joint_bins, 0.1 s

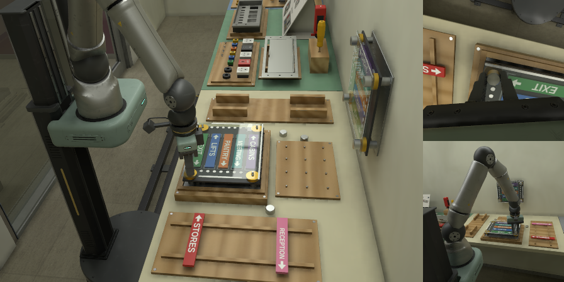R joints 53 27 18 122 -15 33 139, 379 -255 76, 0 0 -100, -30 95 0, 24. Torso joints 537. Base. Camera 608 -1093 786, -15 79 -59, 99 14 -7

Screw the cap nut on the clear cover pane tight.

128 128 128 128 128 128 128 89 128 128 128 128
